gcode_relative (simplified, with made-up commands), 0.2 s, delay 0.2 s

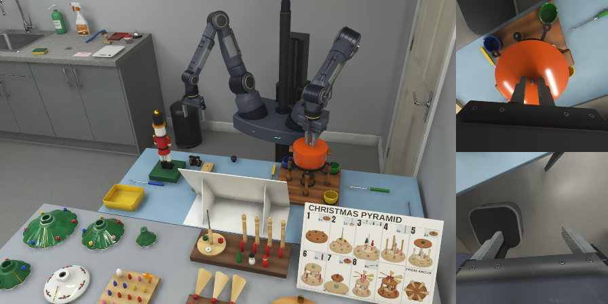R 271 -379 891, 0 0 -100, 0 -100 0, 110. L 389 304 992, 0 0 -100, 27 96 0, 21. Base. Camera 1690 722 1902, -69 -44 -58, -50 86 -6

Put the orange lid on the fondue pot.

T2 G91 G1 X0.2 Y-3.3 Z19.2 A0.0 B0.2 C2.5 S20.9
